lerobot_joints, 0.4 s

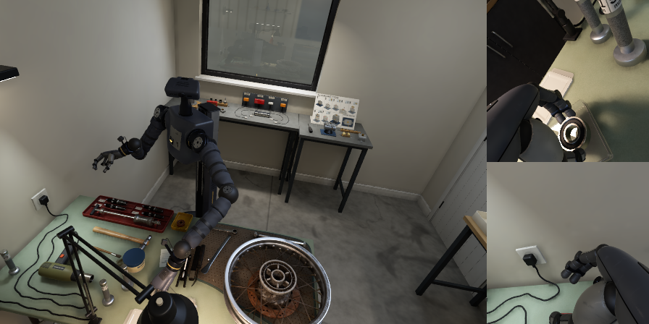R joints 26 17 -43 133 -22 -103 115, 518 -100 254, 71 41 -57, 50 -87 0, 47, tips 15 16 124, 24 77 125, 6 78 125, -10 40 66, -21 39 60. L joints 36 73 -56 68 85 -30 -1, 528 600 35, 0 0 -100, -99 -14 0, 40, tips 15 -18 124, 24 -73 125, 6 -73 125, -10 -42 57, -22 -41 51. Torso joints 693. Base. Camera 786 1260 1157, -59 -60 -54, -75 65 11
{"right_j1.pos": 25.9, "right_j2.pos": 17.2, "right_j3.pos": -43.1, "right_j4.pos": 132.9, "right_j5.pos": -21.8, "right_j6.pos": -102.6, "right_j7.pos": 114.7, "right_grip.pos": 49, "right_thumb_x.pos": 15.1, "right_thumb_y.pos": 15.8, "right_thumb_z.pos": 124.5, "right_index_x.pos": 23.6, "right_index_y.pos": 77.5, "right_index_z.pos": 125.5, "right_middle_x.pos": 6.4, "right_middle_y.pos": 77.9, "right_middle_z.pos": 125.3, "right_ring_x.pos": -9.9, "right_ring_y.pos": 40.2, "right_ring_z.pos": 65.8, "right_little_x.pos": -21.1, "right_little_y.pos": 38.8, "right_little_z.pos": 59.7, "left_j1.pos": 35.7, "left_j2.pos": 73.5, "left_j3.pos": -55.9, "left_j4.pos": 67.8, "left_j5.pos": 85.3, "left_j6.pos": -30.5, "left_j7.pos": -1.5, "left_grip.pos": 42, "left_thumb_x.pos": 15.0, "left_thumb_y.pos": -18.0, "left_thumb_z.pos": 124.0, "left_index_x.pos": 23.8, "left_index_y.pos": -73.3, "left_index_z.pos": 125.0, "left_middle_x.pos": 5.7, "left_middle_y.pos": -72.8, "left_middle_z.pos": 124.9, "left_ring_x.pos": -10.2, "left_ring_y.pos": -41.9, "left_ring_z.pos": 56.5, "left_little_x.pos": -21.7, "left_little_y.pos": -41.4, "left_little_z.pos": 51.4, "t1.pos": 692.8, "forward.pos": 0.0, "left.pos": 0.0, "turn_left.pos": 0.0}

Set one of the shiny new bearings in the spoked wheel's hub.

{"right_j1.pos": 25.8, "right_j2.pos": 17.2, "right_j3.pos": -43.1, "right_j4.pos": 132.9, "right_j5.pos": -21.8, "right_j6.pos": -102.5, "right_j7.pos": 114.7, "right_grip.pos": 49, "right_thumb_x.pos": 15.2, "right_thumb_y.pos": 15.6, "right_thumb_z.pos": 124.5, "right_index_x.pos": 23.5, "right_index_y.pos": 77.0, "right_index_z.pos": 125.5, "right_middle_x.pos": 6.4, "right_middle_y.pos": 77.9, "right_middle_z.pos": 125.2, "right_ring_x.pos": -10.0, "right_ring_y.pos": 40.2, "right_ring_z.pos": 65.6, "right_little_x.pos": -20.9, "right_little_y.pos": 38.8, "right_little_z.pos": 59.7, "left_j1.pos": 39.7, "left_j2.pos": 79.8, "left_j3.pos": -52.9, "left_j4.pos": 75.4, "left_j5.pos": 84.1, "left_j6.pos": -38.7, "left_j7.pos": 2.4, "left_grip.pos": 26, "left_thumb_x.pos": 16.7, "left_thumb_y.pos": -41.4, "left_thumb_z.pos": 119.0, "left_index_x.pos": 22.8, "left_index_y.pos": -60.3, "left_index_z.pos": 123.0, "left_middle_x.pos": 5.8, "left_middle_y.pos": -62.8, "left_middle_z.pos": 121.9, "left_ring_x.pos": -10.6, "left_ring_y.pos": -42.3, "left_ring_z.pos": 56.4, "left_little_x.pos": -21.4, "left_little_y.pos": -41.7, "left_little_z.pos": 50.9, "t1.pos": 692.8, "forward.pos": 0.0, "left.pos": 0.0, "turn_left.pos": 0.0}
